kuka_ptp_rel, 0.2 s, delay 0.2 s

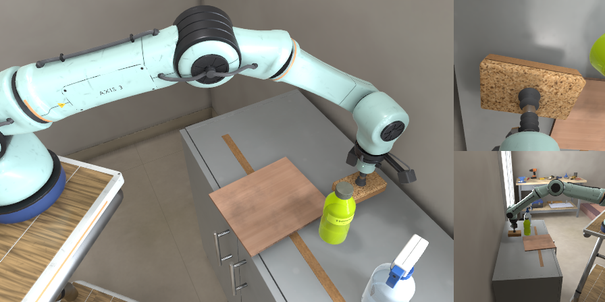R joints 64 72 11 55 -13 53 -122, 578 -721 63, 0 0 -100, -94 35 0, 0. Camera -32 -651 755, 64 28 -72, 34 -94 -6

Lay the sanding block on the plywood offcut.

PTP_REL {A1 -2.90, A2 -4.78, A3 -1.42, A4 9.64, A5 1.30, A6 -5.03, A7 2.75}
